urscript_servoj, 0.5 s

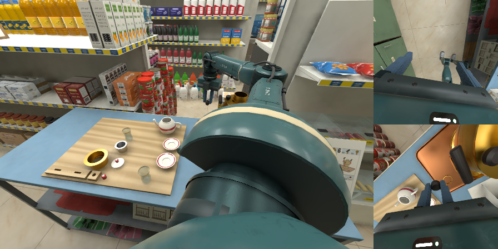R joints 75 95 -75 60 -89 91 58, 276 -729 1019, 0 0 -100, -100 6 0, 23. L joints -34 126 35 94 118 -84 24, 452 369 1133, 0 0 -100, 0 -100 0, 110. Torso joints 442. Base. Head -63 38. Camera 69 -77 1383, 36 -70 -62, -89 -46 0
servoj([1.3068, 1.6607, -1.3143, 1.0433, -1.5484, 1.5805, 1.0133]) # right
rq_move(201) # right
servoj([-0.6017, 2.1943, 0.6174, 1.6493, 2.0678, -1.4590, 0.4157]) # left
rq_move(0) # left
set_torso([0.442])
set_base([0.000, 0.000, 0.0000])
set_head([-1.0979, 0.6628])

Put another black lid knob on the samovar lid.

servoj([1.3673, 1.7917, -1.0696, 1.1162, -1.6748, 1.8613, 0.1811]) # right
rq_move(224) # right
set_head([-1.0957, 0.6629])
